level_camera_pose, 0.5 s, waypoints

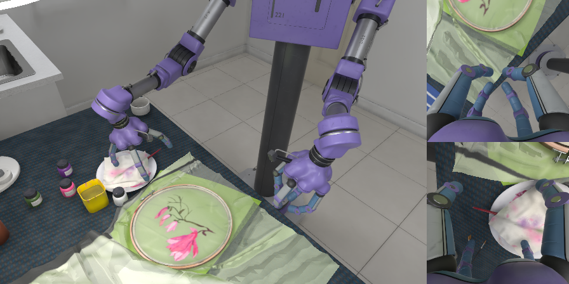R -260 793 837, 22 96 18, -94 26 -21, 194, tips 0 -106 179, 112 -1 177, 0 107 179, -106 0 179. L 217 700 550, -29 96 4, -58 -21 79, 35, tips 0 27 179, 27 0 179, 0 -27 179, -26 0 179. Camera 844, 1 66 75, 100 -1 0
R435698459522596518406526479194t500500500i500500500m500500500r500500500 L554675387471596504442479579035t500500500i500500500m500500500r500500500

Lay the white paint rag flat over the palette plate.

R434688459522596518406526478195t500499500i497500501m500501501r498500500 L554675388471596504442479579035t500499500
